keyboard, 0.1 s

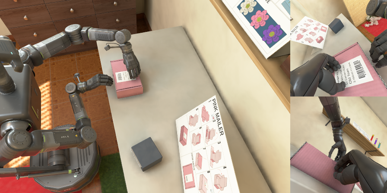R -205 1022 743, 86 47 21, 46 -88 11, 5, tips 15 37 125, 21 57 126, 4 57 125, -12 57 121, -28 59 109. L -84 985 771, 1 100 0, -40 0 92, 40, tips 13 -19 124, 20 -75 125, 4 -75 125, -13 -75 121, -27 -77 110. Base. Camera 1878, 1 85 53, 100 -1 0

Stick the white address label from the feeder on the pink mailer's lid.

R> x1 L> a14 s3
